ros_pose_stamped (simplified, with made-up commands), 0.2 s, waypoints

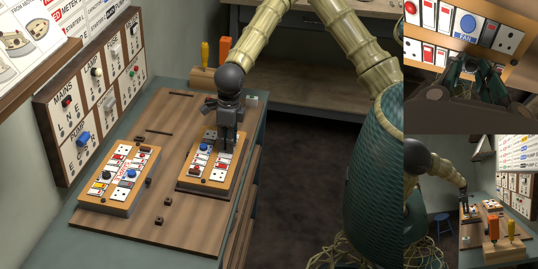R 570 -47 87, 0 1 -100, 2 -100 -1, 33. Camera 329 1011 965, 23 -75 -62, -96 -29 -1
pose: {position: {x: 0.5703, y: -0.0473, z: 0.0875}, orientation: {x: -1.000, y: -0.009, z: 0.001, w: 0.003}}
gripper: {position: 0.0333}

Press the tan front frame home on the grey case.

pose: {position: {x: 0.5721, y: -0.0469, z: 0.1075}, orientation: {x: -1.000, y: 0.013, z: 0.001, w: 0.004}}
gripper: {position: 0.0003}
